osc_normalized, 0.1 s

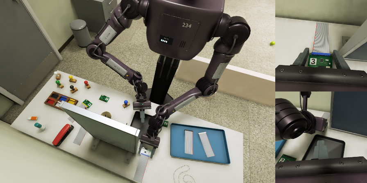R 413 -31 887, 77 36 -53, 43 -90 1, 0. L 576 52 811, 77 2 -64, 2 -100 0, 65. Base. Camera 697 21 1741, -48 -16 -87, -35 94 2

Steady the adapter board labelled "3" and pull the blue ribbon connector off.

[0.000, 0.000, 0.000, 0.000, 0.000, 0.000, 1.00, 0.009, 0.003, -0.014, 0.000, 0.000, 0.000, -0.19, 0.000, 0.000, 0.000]
